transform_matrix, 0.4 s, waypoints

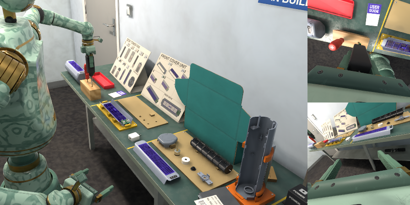R 295 -255 75, 66 71 -25, 68 -71 -20, 110. L 324 631 220, 1 1 -100, 29 -96 0, 42. Base. Camera 279 -1115 814, 22 87 -44, 97 -24 2
right matrix: 0.315 0.681 0.662 0.295 0.040 -0.706 0.707 -0.255 0.948 -0.196 -0.249 0.075; gripper: 0.110
left matrix: 0.958 0.288 0.013 0.324 0.288 -0.958 0.005 0.631 0.014 -0.001 -1.000 0.220; gripper: 0.042
base: 0.000 0.000 0.000

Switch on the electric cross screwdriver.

right matrix: 0.315 0.681 0.662 0.295 0.040 -0.706 0.707 -0.255 0.948 -0.196 -0.249 0.074
left matrix: 0.895 0.447 0.006 0.352 0.447 -0.895 0.002 0.568 0.006 0.001 -1.000 0.260; gripper: 0.032
